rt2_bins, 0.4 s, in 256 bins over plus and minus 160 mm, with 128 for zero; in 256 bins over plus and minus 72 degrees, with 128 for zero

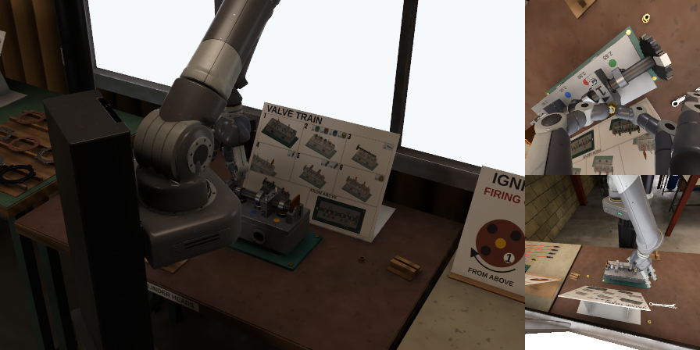R 363 376 157, -1 -10 -99, 13 99 -10, 7, tips 0 -17 158, 30 121 160, 0 13 160, -30 124 157. Base. Camera -316 -1042 1078, 41 76 -51, 88 -47 0

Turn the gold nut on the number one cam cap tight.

0 128 128 128 128 128 126 255 128 131 126 128 126 130 128 126 127 128 125 131 128 128 128
